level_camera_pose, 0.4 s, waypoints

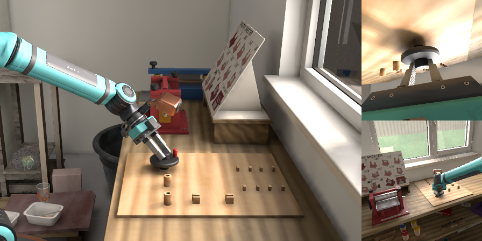R -39 617 1341, 65 71 -29, 41 0 91, 32. Base. Camera 1459, 1 35 94, 100 -2 0
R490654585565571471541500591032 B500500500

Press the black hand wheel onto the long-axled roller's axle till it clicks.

R490646586563571470542500591000
